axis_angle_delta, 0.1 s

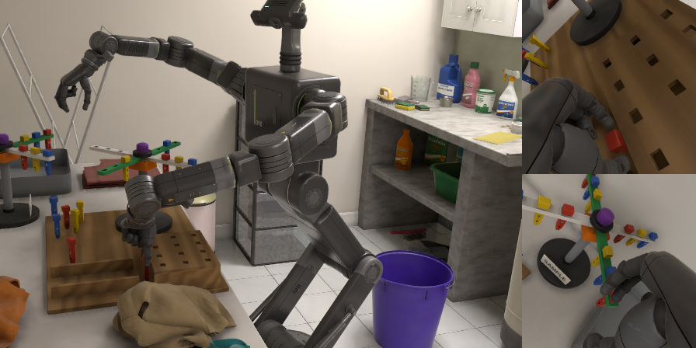R 528 -435 1124, 0 0 -100, 100 0 0, 44, tips 15 18 124, 24 76 126, 6 76 125, -10 40 66, -22 39 60. L 550 220 884, 0 -1 -100, 25 97 -1, 21, tips 15 -21 125, 15 -72 126, 6 -43 74, -10 -40 66, -21 -39 60. Base. Camera 1043 1523 1542, -51 -81 -30, -85 52 4

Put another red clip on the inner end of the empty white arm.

right position: 0.0 0.0 0.0; gripper: 4.4; thumb: 0.0 -0.1 0.1; index: 0.0 0.1 0.0; middle: 0.0 0.0 0.0; little: 0.0 0.0 0.0
left position: 0.0 0.0 0.0; gripper: 1.5; thumb: 0.0 -0.6 0.0; index: 0.0 0.6 0.0; middle: 0.0 0.0 0.0; ring: 0.0 0.0 -0.1; little: 0.1 0.0 -0.1
base: 0.0 0.0 0.0
